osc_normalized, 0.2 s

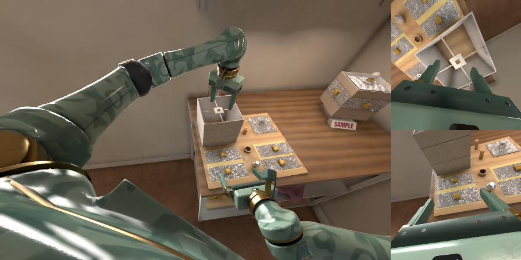R 363 4 98, 63 52 -57, 64 -77 0, 110. L 563 169 201, 0 1 -100, 11 99 1, 72. Base. Camera 125 38 571, 55 32 -77, 50 -87 0

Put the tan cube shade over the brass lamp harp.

[0.000, 0.000, 0.000, 0.000, 0.000, 0.000, -1.00, 0.002, 0.017, -0.124, 0.000, 0.000, 0.000, -0.31, 0.000, 0.000, 0.000]
